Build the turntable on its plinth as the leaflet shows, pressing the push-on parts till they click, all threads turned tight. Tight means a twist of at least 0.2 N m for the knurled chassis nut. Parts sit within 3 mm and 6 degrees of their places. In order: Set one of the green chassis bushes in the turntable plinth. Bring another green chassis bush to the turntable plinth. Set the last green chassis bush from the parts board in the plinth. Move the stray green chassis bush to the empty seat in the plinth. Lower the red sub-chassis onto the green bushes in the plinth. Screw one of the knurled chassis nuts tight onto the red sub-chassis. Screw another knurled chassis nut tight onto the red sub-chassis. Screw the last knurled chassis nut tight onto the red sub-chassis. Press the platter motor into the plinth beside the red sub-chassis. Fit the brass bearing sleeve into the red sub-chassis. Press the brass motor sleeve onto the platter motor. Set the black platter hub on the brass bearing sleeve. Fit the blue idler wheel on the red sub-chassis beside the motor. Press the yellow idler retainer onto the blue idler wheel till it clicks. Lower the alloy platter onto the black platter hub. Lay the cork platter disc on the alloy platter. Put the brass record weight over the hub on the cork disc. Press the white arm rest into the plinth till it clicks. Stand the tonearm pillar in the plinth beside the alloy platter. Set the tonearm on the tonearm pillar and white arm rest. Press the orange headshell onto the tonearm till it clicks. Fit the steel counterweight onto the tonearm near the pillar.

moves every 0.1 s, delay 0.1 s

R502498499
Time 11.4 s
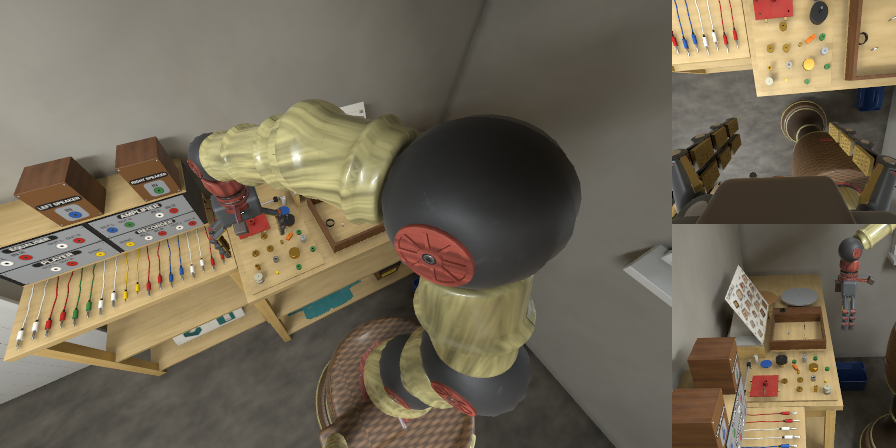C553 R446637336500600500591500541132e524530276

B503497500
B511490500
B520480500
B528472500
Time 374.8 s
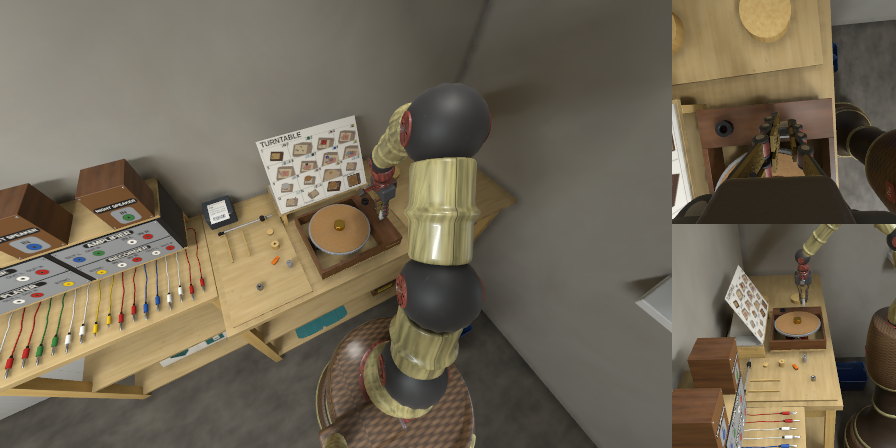C553 R547687405518598508541500409013e537547324

hold
hold
hold
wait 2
R498499498
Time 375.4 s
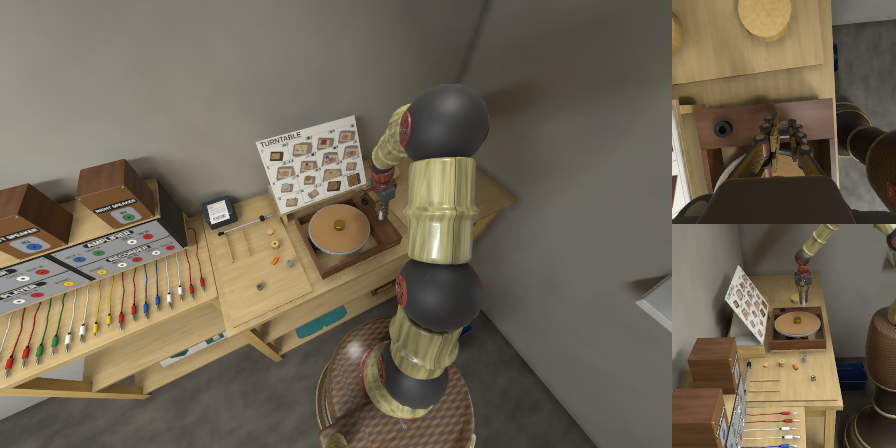C553 R547688405518598508541500409013e537547324

hold
hold
R500498498
R500498498
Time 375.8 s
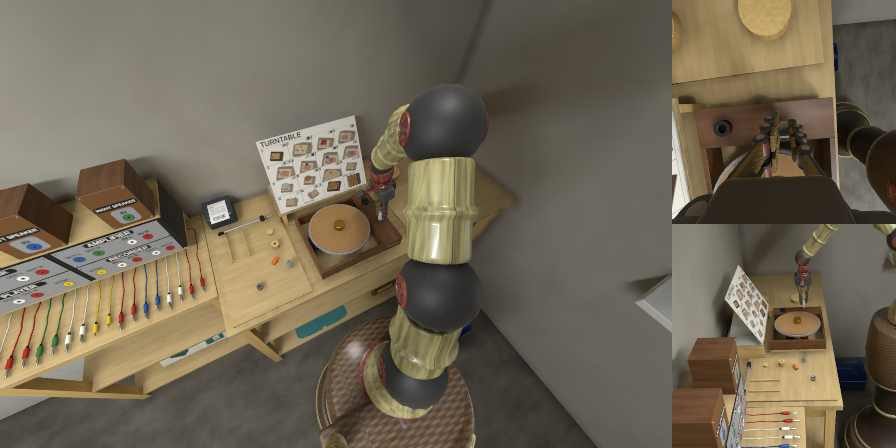C553 R546688405518598508541500409013e537547324

hold
hold
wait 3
R500502499500498500500
R500505500500497500500
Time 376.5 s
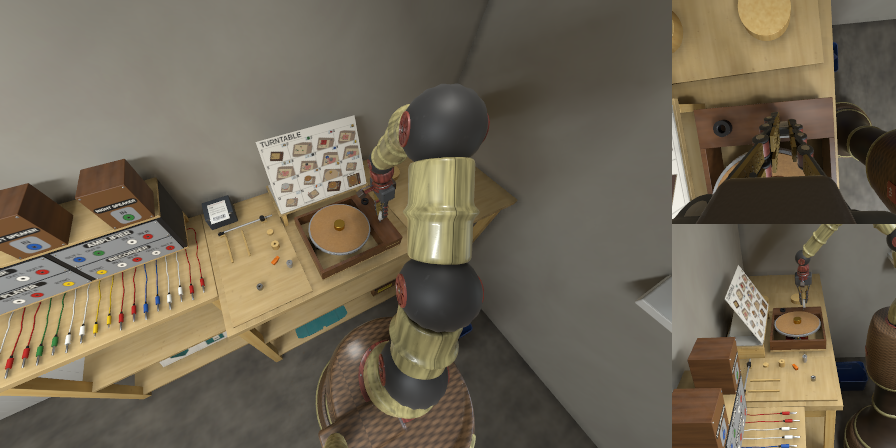C553 R546688405517598508542500409013e537547324

R500506500
R500505499
R500504499
R499503499
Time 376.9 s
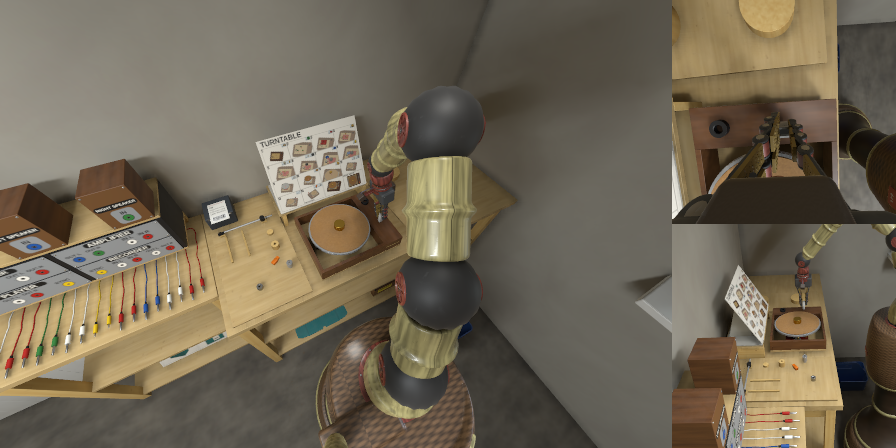C553 R546692405517598508543500410013e537549326

R499501499
hold
hold
hold
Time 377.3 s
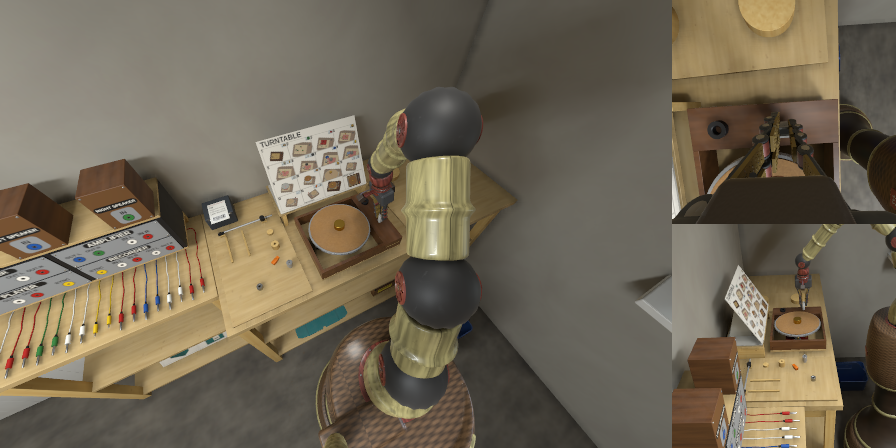C553 R546693405518598508543500410013e537549327

R499500498
R499503498
R499506498
R499507498
